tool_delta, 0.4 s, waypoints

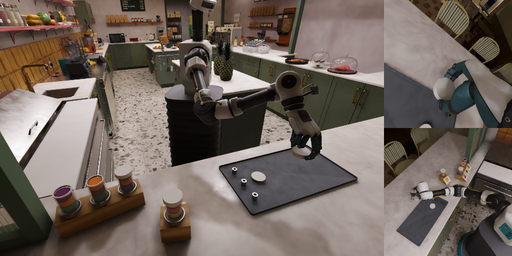R 354 381 525, 0 100 0, 31 0 -95, 50, tips 15 15 124, 24 80 125, 6 80 125, -10 43 56, -22 42 51. Base. Camera 580, -1 48 88, 100 2 0

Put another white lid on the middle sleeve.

R497501500500500500485t501522496i499489499m500489498r500499500l500500500 B490483419
